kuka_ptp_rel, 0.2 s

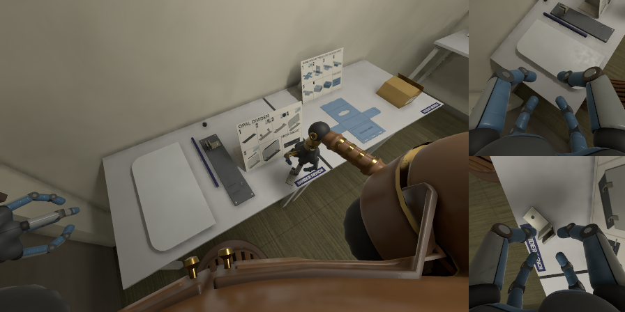R joints 95 58 -109 114 53 -88 68, 474 -469 98, 0 0 -100, 74 -67 0, 65, tips 0 -42 179, 42 0 179, 0 42 179, -42 0 179. L joints -46 -48 97 144 88 -95 101, 357 457 382, 50 -35 -79, -4 -92 38, 65, tips 0 42 178, 42 0 179, 0 -42 179, -42 0 179. Torso joints 541. Base. Head -14 57. Camera 100 -17 922, 53 -13 -84, -24 -97 0

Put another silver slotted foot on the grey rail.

R: PTP_REL {A1 0.03, A2 -0.33, A3 -0.41, A4 -0.53, A5 -0.45, A6 0.45, A7 -0.22}
R: GRIP(59.4)
R: SET_thumb({thumb_x 0.0, thumb_y 4.3, thumb_z 0.0})
R: SET_index({index_x -3.1, index_y 0.0, index_z 0.1})
R: SET_middle({middle_x 0.0, middle_y -4.1, middle_z 0.0})
R: SET_ring({ring_x 3.1, ring_y 0.0, ring_z 0.0})
